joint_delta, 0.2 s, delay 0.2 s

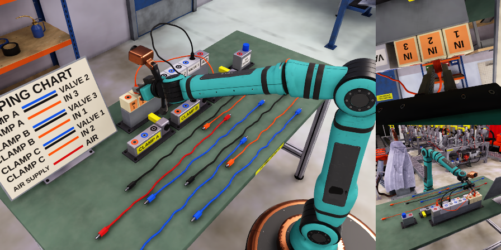R joints -22 1 111 -77 16 83, 806 233 159, 91 7 -42, -8 100 0, 18. Base. Camera -70 816 908, 53 -51 -67, -70 -72 0

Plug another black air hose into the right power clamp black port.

R498494499525503475510 B500500500
